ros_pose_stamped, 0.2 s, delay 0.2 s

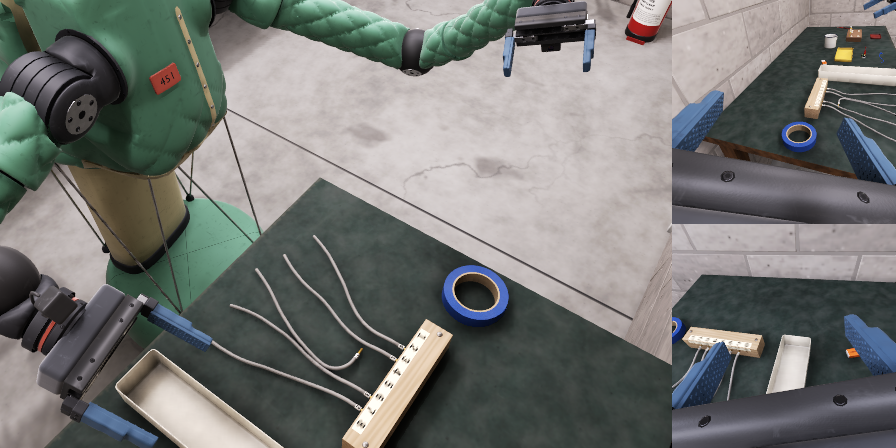R 621 -592 293, 91 10 -41, 16 -98 11, 110. L 833 121 318, 21 -96 -18, -94 -15 -31, 110. Camera 881 -739 875, -28 57 -78, 89 45 1
right_pose: {position: {x: 0.6213, y: -0.5923, z: 0.2929}, orientation: {x: 0.834, y: 0.098, z: 0.542, w: 0.002}}
right_gripper: {position: 0.1100}
left_pose: {position: {x: 0.8335, y: 0.1210, z: 0.3181}, orientation: {x: 0.514, y: -0.570, z: 0.557, w: 0.317}}
left_gripper: {position: 0.1100}

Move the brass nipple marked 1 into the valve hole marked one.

right_pose: {position: {x: 0.6442, y: -0.5561, z: 0.2910}, orientation: {x: 0.864, y: 0.078, z: 0.497, w: -0.011}}
left_pose: {position: {x: 0.8333, y: 0.1210, z: 0.3179}, orientation: {x: 0.514, y: -0.570, z: 0.557, w: 0.317}}
